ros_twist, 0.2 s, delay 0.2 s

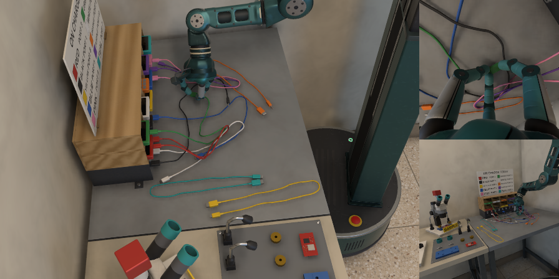R 484 106 30, 15 -5 -99, 30 -95 9, 17, tips 0 -8 153, 25 14 152, -12 7 153. Base. Camera 245 1081 1058, 14 -61 -78, -99 -14 -6

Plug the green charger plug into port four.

twist: {linear: {x: 0.000, y: 0.000, z: 0.000}, angular: {x: 0.00, y: 0.00, z: 0.00}}
gripper: {position: 0.017}
thumb: {thumb_x: 0.000, thumb_y: -0.006, thumb_z: -0.002}
index: {index_x: 0.006, index_y: 0.000, index_z: 0.004}
middle: {middle_x: 0.000, middle_y: 0.000, middle_z: 0.000}
cmd_vel: {linear: {x: 0.000, y: 0.000}, angular: {z: 0.00}}
